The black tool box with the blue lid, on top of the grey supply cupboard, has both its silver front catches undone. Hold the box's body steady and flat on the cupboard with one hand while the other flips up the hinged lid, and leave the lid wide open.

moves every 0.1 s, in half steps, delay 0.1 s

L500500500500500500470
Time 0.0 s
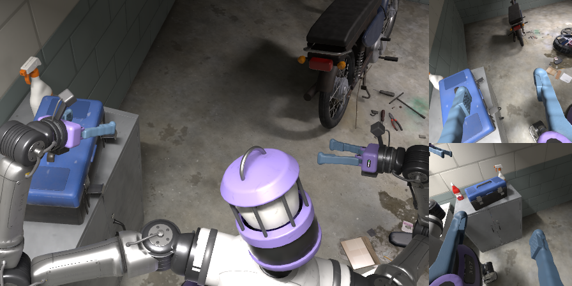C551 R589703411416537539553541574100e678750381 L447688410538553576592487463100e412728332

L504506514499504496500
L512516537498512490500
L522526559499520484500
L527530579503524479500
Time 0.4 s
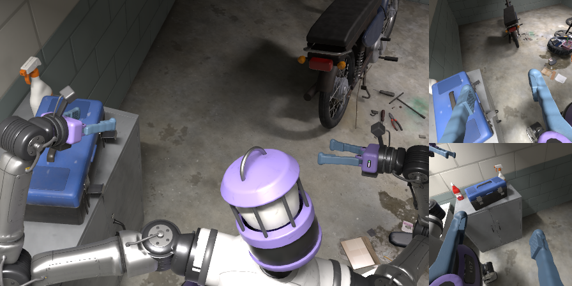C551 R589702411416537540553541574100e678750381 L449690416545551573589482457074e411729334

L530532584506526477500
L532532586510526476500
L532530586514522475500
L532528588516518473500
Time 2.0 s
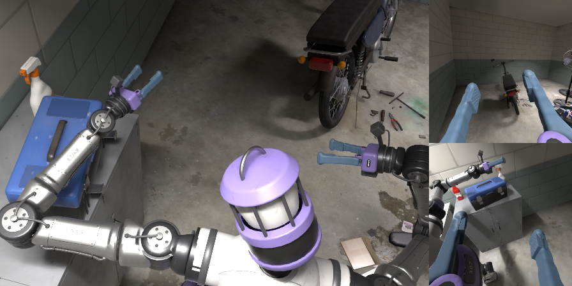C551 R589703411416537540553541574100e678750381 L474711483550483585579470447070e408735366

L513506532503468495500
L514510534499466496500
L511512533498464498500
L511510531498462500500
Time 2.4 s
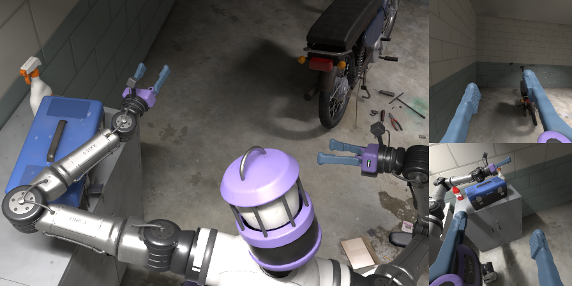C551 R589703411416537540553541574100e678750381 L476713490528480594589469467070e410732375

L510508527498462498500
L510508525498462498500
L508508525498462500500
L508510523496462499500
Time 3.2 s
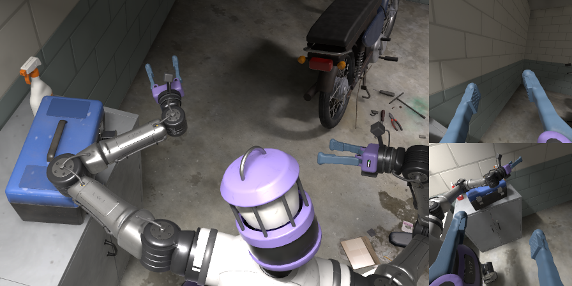C551 R589703411416537540553541574100e678750381 L481718501470487594591468525070e429743411

L502514510494462501500e560504557
L499516508492462499500
L499518504492464499500
L496522503490464500500
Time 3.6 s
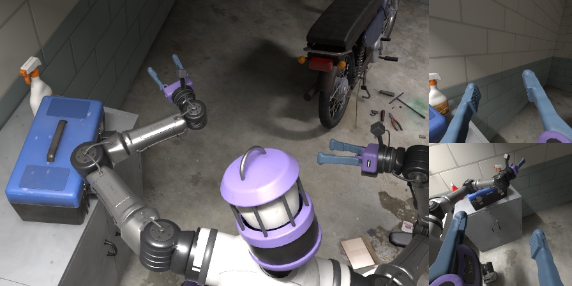C551 R589703411416537540553541574100e678750381 L481721503447492585582470548070e438744420

L492522501490464500500
L491522497489466498500
L491524495489468498500
L491522495492472499500e555556518
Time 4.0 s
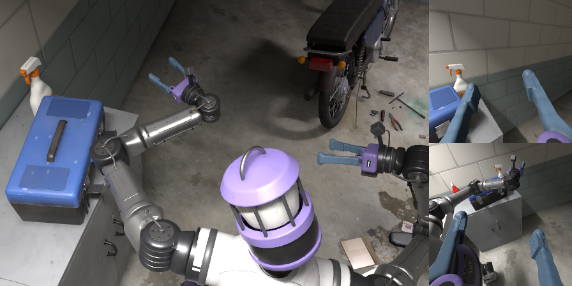C551 R589703411416537540553541574100e678750381 L479725503427499568566474571070e449745428

L489524492492472499500e574606508
L482536489488468498500e585610501
L477540485487466496500e584590495
L475542482485466496500e580572491
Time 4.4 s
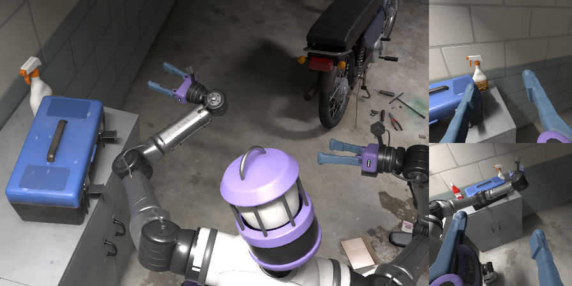C551 R589703411416537540553541574100e678750381 L476732501413505549547480586070e464762430

L472546478485466496500e571558487
L472552476485468494500e565548486
L470558474482470491500e558542483
L465564471482472489500e552538482
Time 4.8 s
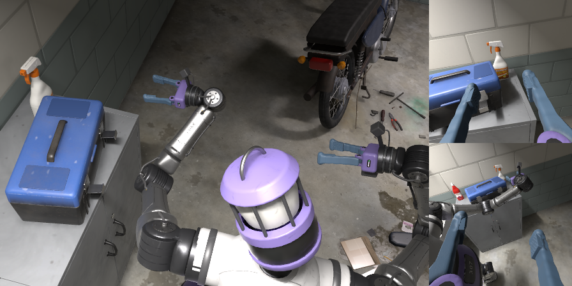C551 R589703411416537540553541574100e678750381 L470743496404515525524490597070e480776428

L459574470481476483500e545542475
L454584467482482478500e542544469
L454588467486492474500e540550459
L453588469489502471500e543552453
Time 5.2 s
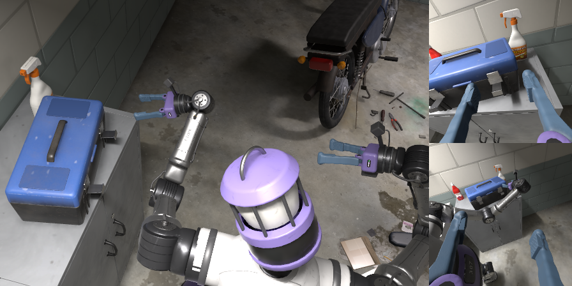C551 R589702411416537540553541574100e678750381 L461760489405531507508501600070e491785422

L455584471495512468500e546550448
L459576474499518470500e539544449
L469556481502516477500e518532461
L480536487504514485500
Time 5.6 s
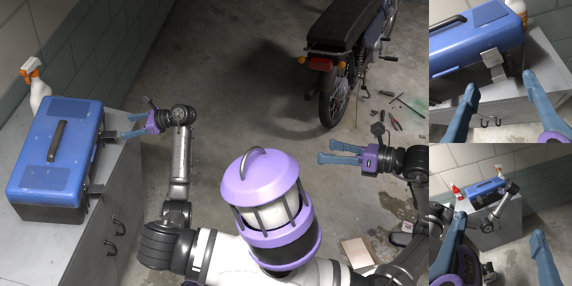C551 R589703411416537539553541574100e678750381 L451779482416553515518502598070e500797409

L489516496503508491500
L498504498
hold
hold
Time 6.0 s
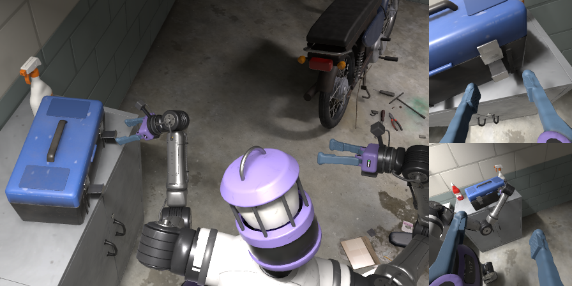C551 R589703411416537539553541574100e678750381 L449781481419556518522500598070e500799407

L486514504502496510495
L471528507501492522500
L457530507502488528500
L450524506505486530500
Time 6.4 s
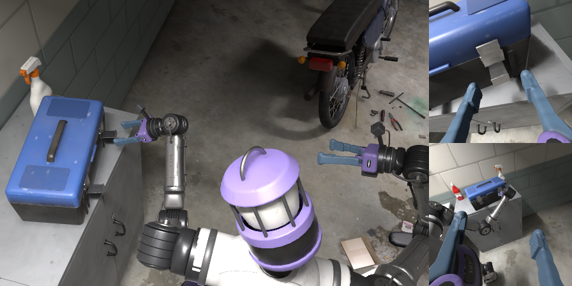C551 R589703411416537540553541574100e678750381 L444786482411544514516501599065e495801405

L446520504505486530500
L446514503505488530485
L456510501504490524500
L470506501503494516500
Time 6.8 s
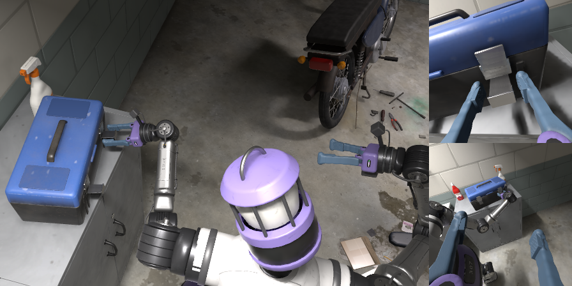C551 R589703411416537540553541574100e678750381 L432789483403524506506501600050e487802404

L486500500
L496500501500498502500
hold
L498500500500500500460
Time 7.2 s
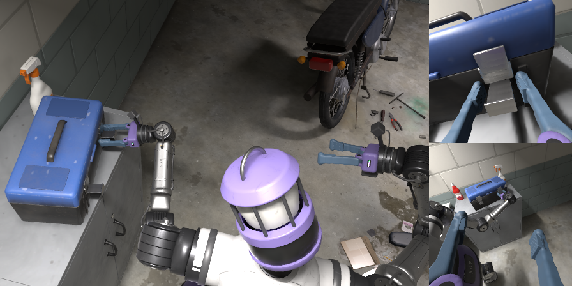C551 R589703411416537540553541574100e678750381 L431790483402520504504500600050e486802404

L498500500500502498460
L498500500500502498460
L500500500500500500460
L500500500500500500490
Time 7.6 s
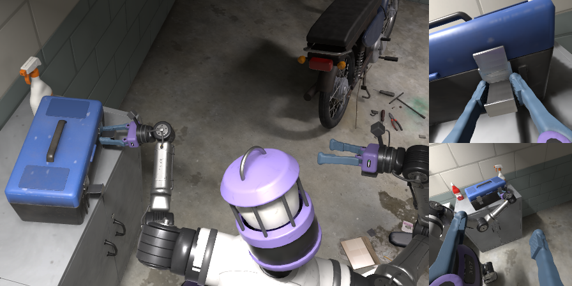C551 R589703411416537540553541574100e678750381 L430790483402521505505500600031e486802404

L500500500500500500490
L507500495500504500490
L520500487500510500500
L537498476500518500500
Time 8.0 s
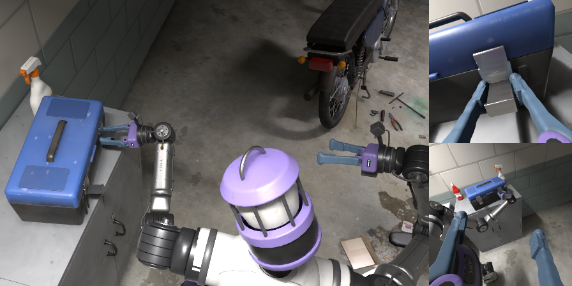C551 R589703411416537539553541574100e678750381 L432790482402521508508500600031e486804401

L555498465500528500500
L564496459500534500500
L564494457500536502500
L560494456500536502500
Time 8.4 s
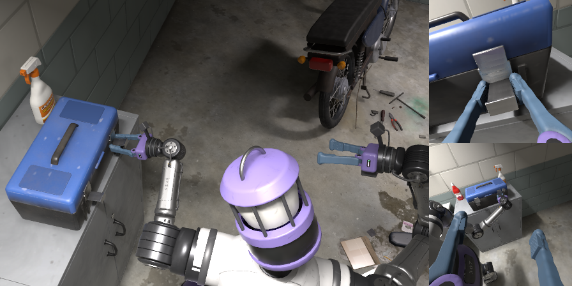C551 R589703411416537539553541574100e678750381 L445789474407521530531500595031e489812385

L558494454500538502500
L557496452500538502500
L555496453500538502500
L551496453500538502500
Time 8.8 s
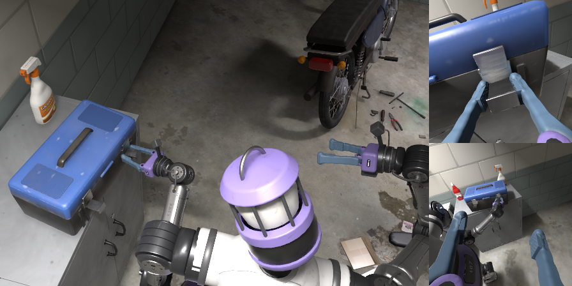C551 R589702411416537539553541574100e678750381 L456789464417521551553500585032e488816370

L549496452500536500500
L547496452500538500500
L545496452502538502500
L536496460502532502500
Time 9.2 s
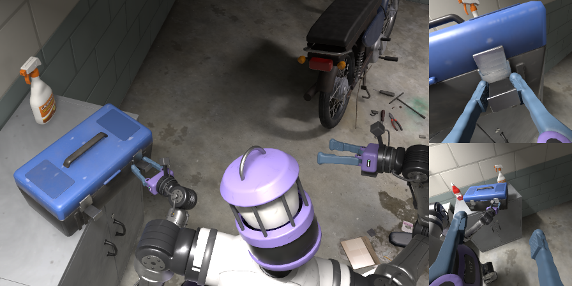C551 R589703411416537539553541574100e678750381 L468789452436521574576500565032e479815344

L526496470500524502500
L516496483500516500516
L509498494502510500500
hold
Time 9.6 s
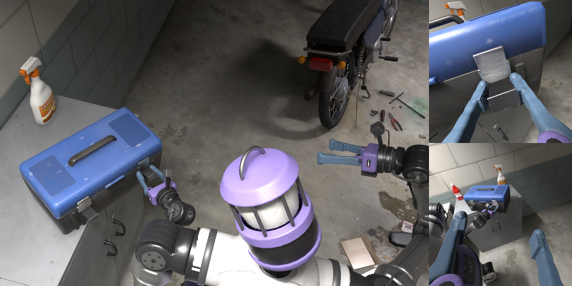C551 R589703411416537539553541574100e678750381 L471789447444522580582500557032e475813337

hold
hold
hold
R490510504498498498460 L498492498504498497500
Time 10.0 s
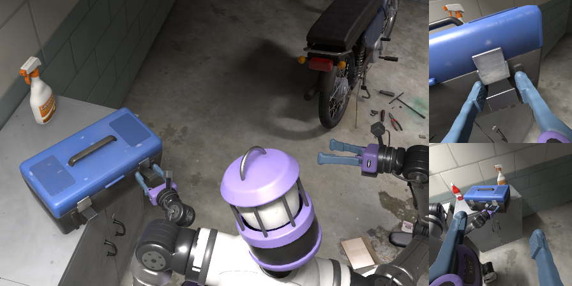C551 R589703411416537540553541574100e678750381 L472789447446521582583500555048e474812336

R474528512495496495500 L499476492513496490500
R456546519493494491500 L502470489522496484500
R441560522488490490500 L502474489527496481500
R433568523488488490500 L500480488529494481500
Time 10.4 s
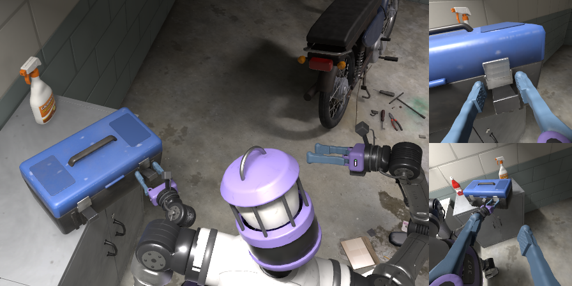C551 R582710414416543534552542574060e676751384 L472784446445515582581486557048e476812335

R429570523490488489500 L498482488529494481500
R428568521494488491500 L496484486527494480500
R426566520497488492500 L496486485527494480500
R442550515499492496500 L496488488522496484500
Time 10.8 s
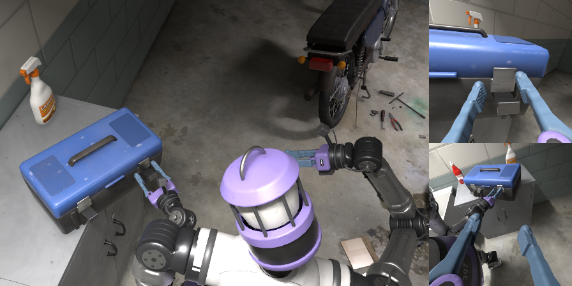C551 R564727419417552522547543577060e664756392 L472779442443505582574459554048e481811328

R475522506500496498500e502492502 L497496494511498494500
R496504501e527468492 L500498498
R486514504500498500500e512478498 L499496494507498495471
R454540513502494500500e481506511 L494494489518496487500
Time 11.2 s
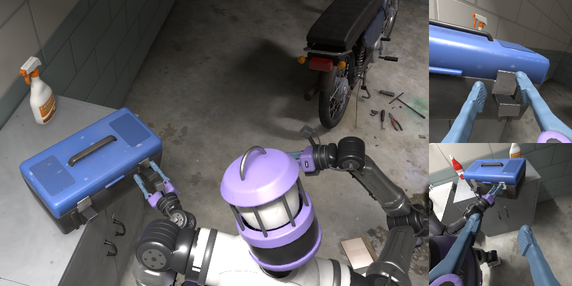C551 R560731420417552520546543578060e665754392 L471778441442502582572453552048e481810327

R428558519504492499500e459524521 L489492483525494482500
R422562518506492499500e447532523 L487494482527494481500
R422562516508492501500 L487494482529494481500
R422562516511492502500 L487496482529496479500
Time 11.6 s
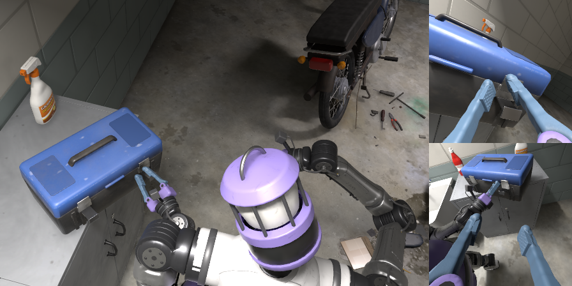C551 R545743424416552517541540582060e657758396 L469777438439494579562435544019e483809322

R422562516513494504500 L487498482529496479500
R419560515515496506500 L485500482529494481500
R419558515517496507500 L485502482529494479500
R419558515518498509500 L483504484529494479500
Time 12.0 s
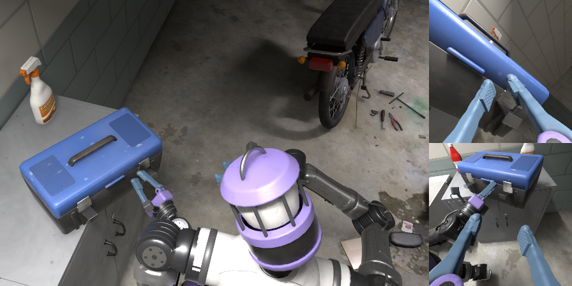C551 R527757427414548518536533587060e645766399 L466777434434487574549418529019e484807318

R419558515520498511500 L483504484527494480500
R417558515522500513500 L481504485527494480500
R417556515525500514500 L482504487529494481500
R417554513527502514500 L482506487529492481500
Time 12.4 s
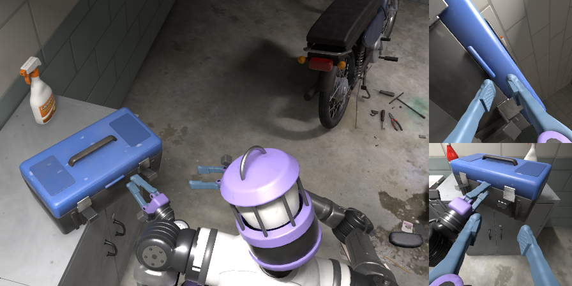C551 R509770430410537523532522592060e633776397 L462778430429482568535407512019e485806316

R417554513529502516500 L484508486529494479500
R417554513529502518500 L482508489529494479500
R429548511527504516500 L482508491525494482500
R447536508520504513500 L487506492520496485500
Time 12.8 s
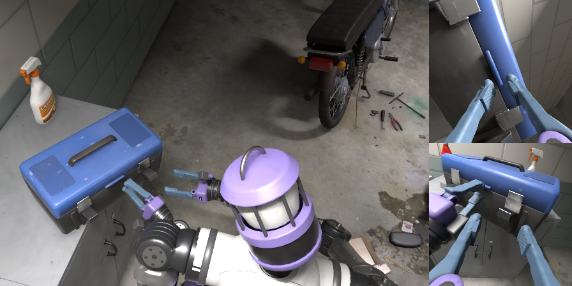C551 R491782433407521529531506595060e618786392 L458779427423479560520402492019e485806317

R468520505514502510500 L493504493515498490500
R486508502
hold
L500500500
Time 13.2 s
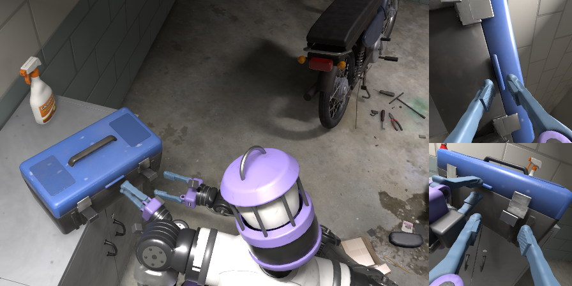C551 R484785434406513532532500595060e611790388 L457780426421479557514402484019e485806318

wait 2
R478508516497504496503e478484514 L498500500
R454516530496506490495e453468524 L496498501
R447514537496506488500e443462521 L494498503
R457510537496508490500e450466514 L494498503500500502500
